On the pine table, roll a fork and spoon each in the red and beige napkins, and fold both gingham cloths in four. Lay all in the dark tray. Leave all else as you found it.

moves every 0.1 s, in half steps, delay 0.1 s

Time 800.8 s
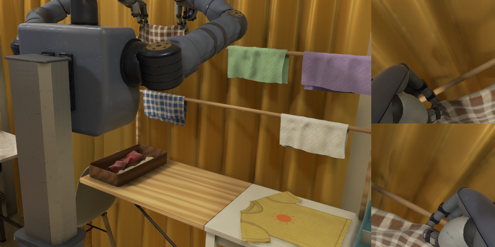C517 R498512624493596528554479582000t516540624i518555625m507545563r490543556l478542551e537508537 L456512652528596505446520418000t515460624i516446625m507455563r490457556l478458551e364511604

R494530481 L494528481
R495526483 L495528483
R498522486 L496522487
R497516490 L498514492
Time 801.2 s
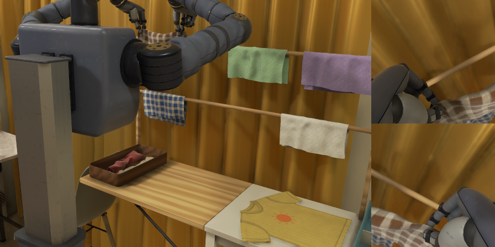C517 R497518620494596528554479581000t516540624i518555625m507545563r490543556l478542551e540511535 L455518647528596505446520418000t515460624i516446625m507455563r490457556l478458551e359514604

R499508496 L499508496
hold
hold
hold
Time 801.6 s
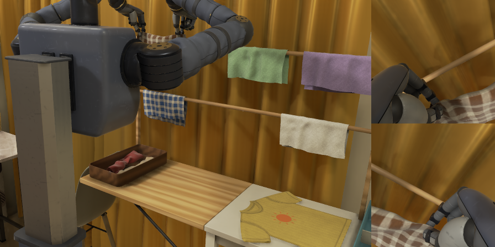C517 R496520618494596528554479581000t516540624i518555625m507545563r490543556l478542551e541512535 L455520646528596505446520418000t515460624i516446625m507455563r490457556l478458551e358515603

hold
hold
hold
hold
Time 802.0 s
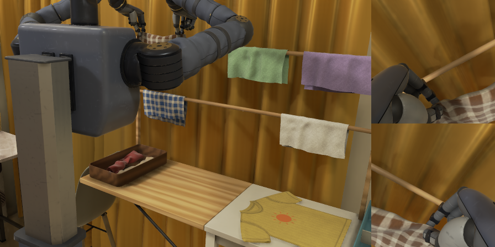C517 R496520618494596528554479582000t516540624i518555625m507545563r490543556l478542551e541512535 L455520646528596505446520418000t515460624i516446625m507455563r490457556l478458551e358515603

hold
hold
hold
hold
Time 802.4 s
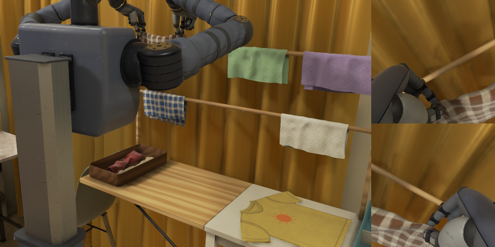C517 R496520618494596528554479582000t516540624i518555625m507545563r490543556l478542551e541512535 L455520646528596505446520418000t515460624i516446625m507455563r490457556l478458551e358515603

hold
hold
hold
hold
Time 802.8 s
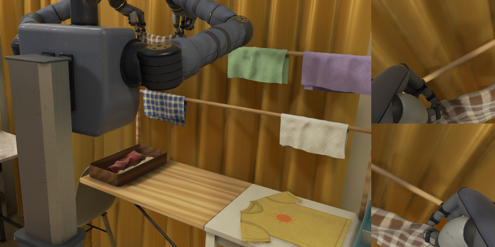C517 R496520618494596528554479582000t516540624i518555625m507545563r490543556l478542551e541512535 L455520646528596505446520418000t515460624i516446625m507455563r490457556l478458551e358515603

hold
hold
hold
hold
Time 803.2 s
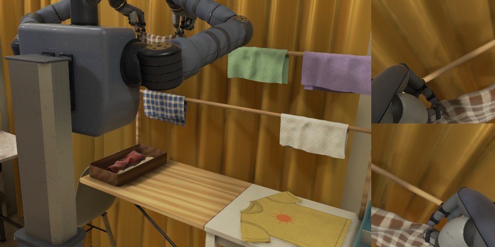C517 R496520618494596528554479582000t516540624i518555625m507545563r490543556l478542551e541512535 L455520646528596505446520418000t515460624i516446625m507455563r490457556l478458551e358515603

R500504500 L500502500
R500512500e502512499 L500512500e498510499
R500524500e499524498 L500526500e498524499
R500536500e499538498 L500536500e498538499
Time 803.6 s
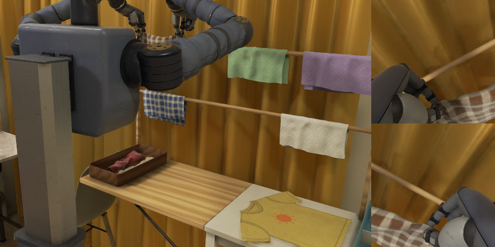C517 R496522618494596528554479582000t516540624i518555625m507545563r490543556l478542551e541513535 L455522646528596505446520418000t515460624i516446625m507455563r490457556l478458551e358516603

R500546500e502546499 L500546500e498546499
R500554500e504550499 L502554499e496550499
R502552499e504548499 L500552500e496548499
R501544498e502544499 L500544500e498544499
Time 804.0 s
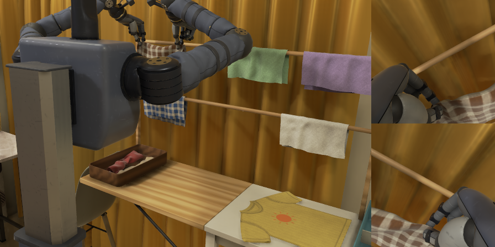C517 R496532619494596528554479582000t516540624i518555625m507545563r490543556l478542551e542523535 L455532646528596505446520418000t515460624i516446625m507455563r490457556l478458551e358526603

R499540498e500542500 L499540498e498542501
R499536498e500538500 L499536498e500540500
R500536500e500538500 L500536500e500538500
R500540500e500538500 L500538500e498538501
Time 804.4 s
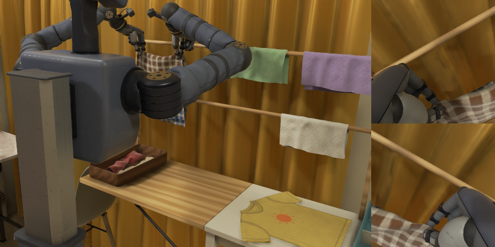C517 R496541618494596528554479582000t516540624i518555625m507545563r490543556l478542551e542532535 L455541646528596505446520418000t515460624i516446625m507455563r490457556l478458551e358535603

R500536500e500536500 L500536500e498536499
R500534500e500536500 L500534500e499538498
R499536498e500538500 L500536500e500540500
R499538498e500538500 L501538498e498538501
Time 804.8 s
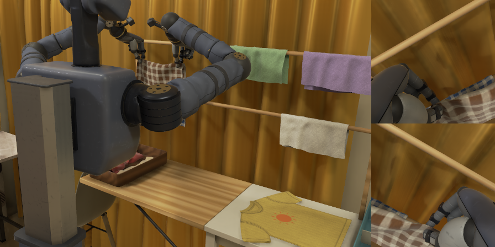C517 R496550618494596528554479582000t516540624i518555625m507545563r490543556l478542551e542541535 L455550646528596505446520418000t515460624i516446625m507455563r490457556l478458551e358544603

R500534500e500536500 L501534498e498536499
R500534500e500536500 L500534500502500499500e499536498
R500530500e498534499 L500530500e502536499
R500520500e498524499 L500520500e502526499
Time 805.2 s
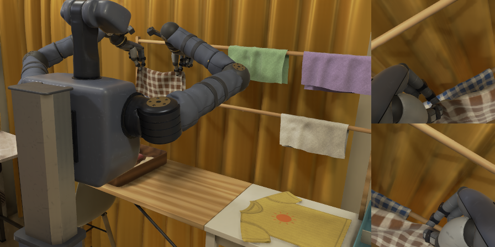C517 R496558618494596528554479582000t516540624i518555625m507545563r490543556l478542551e542549535 L455558646528596506446521419000t515460624i516446625m507455563r490457556l478458551e358552603

hold
hold
hold
hold
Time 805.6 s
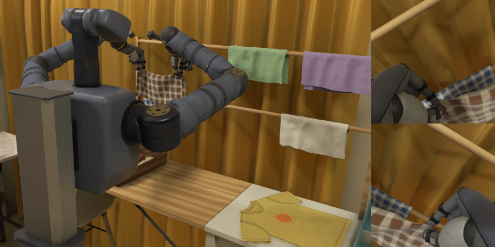C517 R496560619494596528554479582000t516540624i518555625m507545563r490543556l478542551e541552535 L455560646529596506446521419000t515460624i516446625m507455563r490457556l478458551e358555603

hold
hold
R504506499 L504506499
R507514496 L507514496
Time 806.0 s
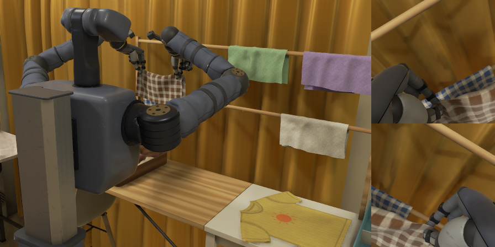C517 R496560619494596528554479582000t516540624i518555625m507545563r490543556l478542551e541552535 L455560646529596506446521419000t515460624i516446625m507455563r490457556l478458551e358555603

R515526493 L515526493498500501500
R523536493 L521536494
R527548492499500502500 L527546492
R531554491 L530554489498500501500
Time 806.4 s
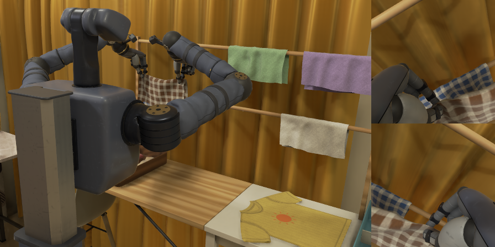C517 R499566617494596528554479581000t516540624i518555625m507545563r490543556l478542551e545556533 L458566645528596505446520418000t515460624i516446625m507455563r490457556l478458551e359557604

R534558488498500501500 L534560488
R536562487498500501500 L536562487
R536564487499500502500e530534468 L536562487498500501500
R536562487 L536562487
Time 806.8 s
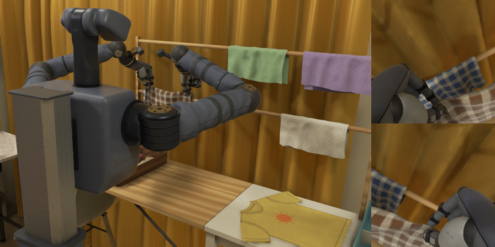C517 R507578615493596527554481582000t516540624i518555625m507545563r490543556l478542551e551564528 L465579643528596504446519418000t515460624i516446625m507455563r490457556l478458551e362562606

R534558488498500501500 L534560488499500502500
R532556488 L532556488e523516508
R530554489498500501500 L530552489e521514506
R531552491 L530550489498500501500e521518506
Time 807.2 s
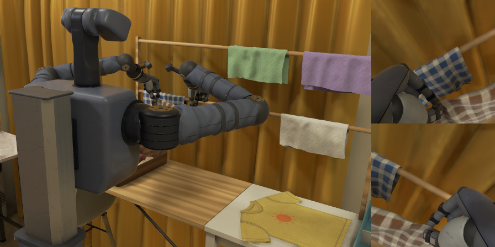C517 R514592612492596526554482582000t516540624i518555625m507545563r490543556l478542551e557571521 L473592640527596503445517418000t515460624i516446625m507455563r490457556l478458551e367566608

R531550491498500501500 L533552490e527516506
R533552490 L533552490498500501500e527522506
R534554490499500502500 L533552490e529522506
R534552488499500502500 L533552490
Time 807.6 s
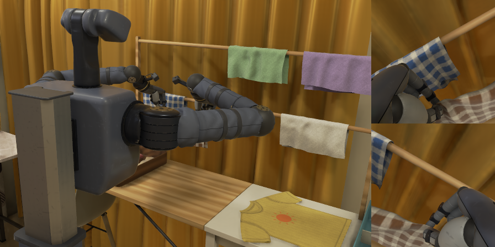C517 R521604610492597525555484582000t516540624i518555625m507545563r490543556l478542551e560577514 L480604638526597501445516418000t515460624i516446625m507455563r490457556l478458551e373570609

R532552488 L532552488499500502500
R530550489498500501500 L530550489
R530548489 L528548489
R526544490 L526546490
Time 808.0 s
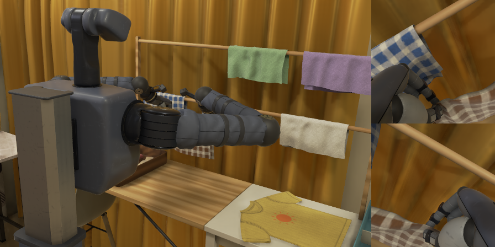C517 R528615608491597523555485582000t516540624i518555625m507545563r490543556l478542551e563583508 L487615636525597500445514418000t515460624i516446625m507455563r490457556l478458551e380575610

R524542489 L522540489
R522538489e506506479 L519538488
R519536488 L519536488
R515534489 L517536488498500501500
